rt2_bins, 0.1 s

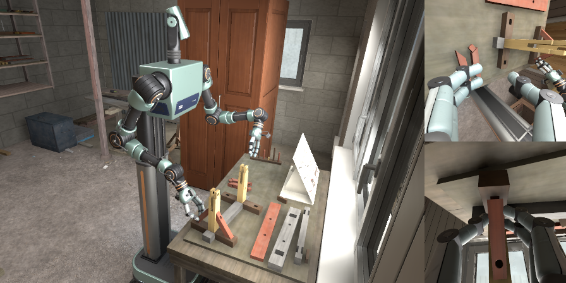R 316 -246 82, 59 -8 -80, 15 99 2, 16, tips 0 -16 145, 12 18 147, -12 18 146. L 421 214 234, 2 -59 -81, -9 -81 59, 38, tips 0 28 145, 12 -28 147, -12 -27 147. Base. Camera 781 -1169 915, -37 84 -40, 91 41 3

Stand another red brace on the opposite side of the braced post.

0 128 128 125 128 129 128 252 128 128 128 128 128 128 128 128 128 128 128 128 128 128 128 177 128 128 128 128 128 128 128 128 128 128 128 128
